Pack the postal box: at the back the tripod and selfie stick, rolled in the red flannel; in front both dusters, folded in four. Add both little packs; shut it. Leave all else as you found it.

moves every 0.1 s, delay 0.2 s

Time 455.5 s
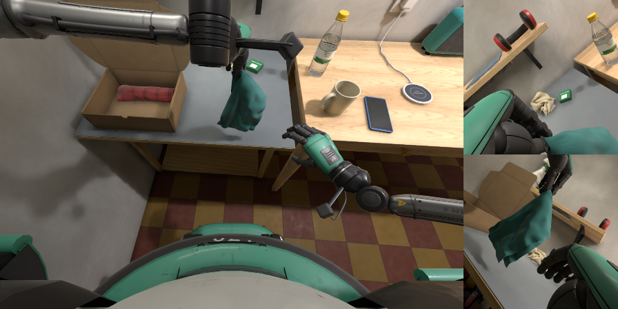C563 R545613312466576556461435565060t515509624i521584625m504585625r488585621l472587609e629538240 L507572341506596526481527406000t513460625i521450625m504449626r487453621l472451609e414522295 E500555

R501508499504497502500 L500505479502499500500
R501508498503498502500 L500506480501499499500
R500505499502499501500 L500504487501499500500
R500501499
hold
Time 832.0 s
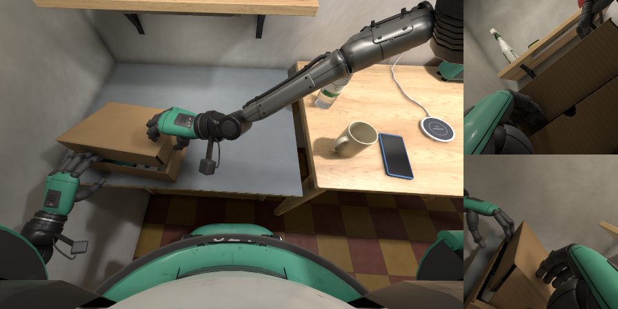C563 R458602311452587510416451523042t515518625i521576625m504575625r488576622l472578609e567519301 L407618297513564576489577437058t515490624i521417626m504416625r488416621l473414610e439582179 E500555

R500504499i500498501 L500502500
R500504499 L500502500
hold
hold
Li500496500
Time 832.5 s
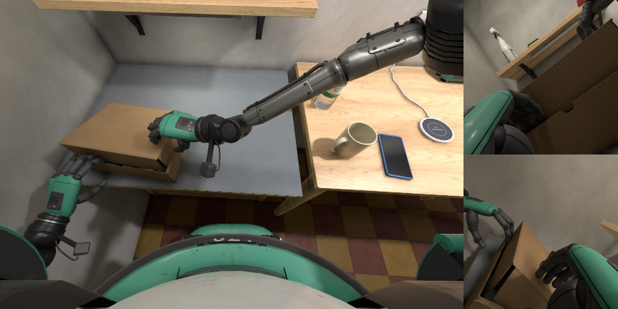C563 R458604311452587510416451523042t515518625i521576626m504575625r488576622l472578609e568523301 L407620296513564576489577437057t515490624i522418625m504417625r488416621l473414610e439582180 E500555

hold
Ri500497500
R500502500 L500500499i499496501
R500503499i501497499 L499499498m499499500
R500503499 L499499497i499495501
R499503499i501496499 L499499496
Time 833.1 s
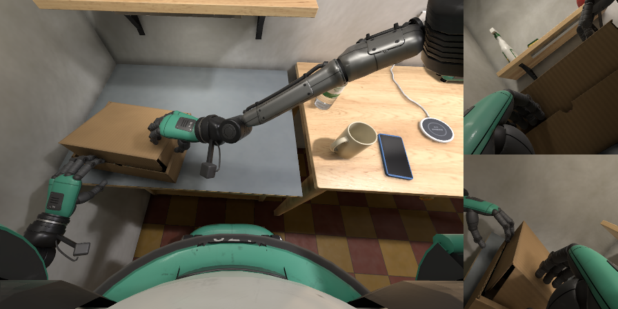C563 R458605311452587510416451523042t515518625i521576626m504575625r488576622l472578609e568523301 L407620296513564576489577437058t515490624i521417625m504416625r488416621l473414610e439582180 E500555

R499504498501499500500e501506501 L499499495
R500504498 L499499496m501501500
R500504498i500497500 L500499495i501501499
R500504499 L500497495i501503499
R500505498 L499497495i501503500
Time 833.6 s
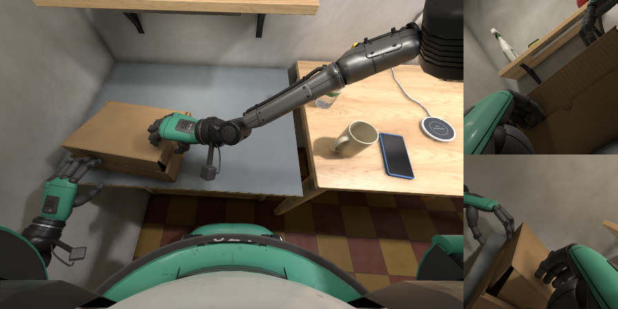C563 R458606310451587511416450522042t515518625i522575625m504575625r488576622l472578609e568525301 L407619293513564576489577437060t515490624i520413626m504416625r488416621l473414610e440581178 E500555

R500505499 L499496495i500502500
R500505499 L499496495
R500504499i499498500 L499496496
R500504499 L499496496
R499505499 L500495496500501499500
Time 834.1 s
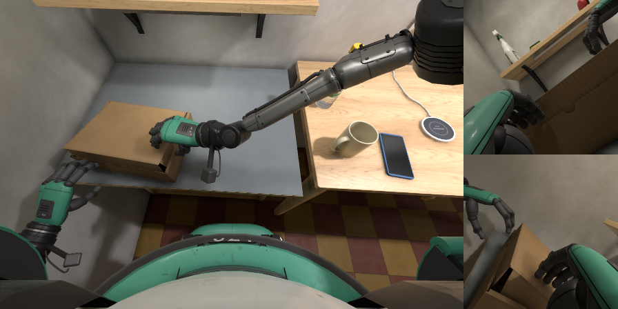C563 R458608309451587511416450522042t515518625i521575625m504575625r488576622l472578609e568527302 L406617291513564576489577437058t515490624i521417625m504417625r488416621l473414610e441580177 E500555

R499505499 L500495497
R500504500e501505500 L499495497500500500500
R500504500i500499500e503508499 L499495497
R500504500e503508499 L499495497
R500504499e502507499 L499495497
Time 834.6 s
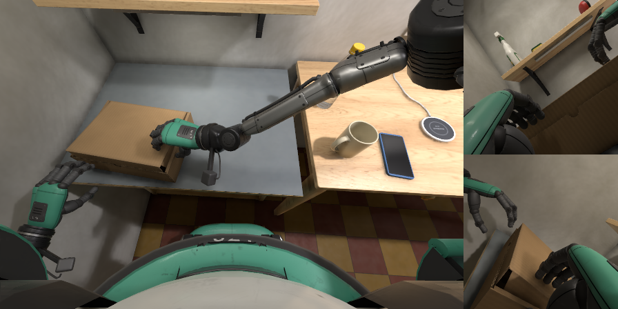C563 R458610309451587511416450522041t515518625i520574625m504575625r488576622l472578609e568529302 L406615289513564575489577437058t515490624i521417625m504417625r488416621l473414610e442578175 E500555

R500505500i501500500e501506500 L499496497
R500504500e500504500 L499495498
R500504500e499504500 L499495498
R500503499i500499499e499503500 L499494498
R500504499e499503500 L499494498
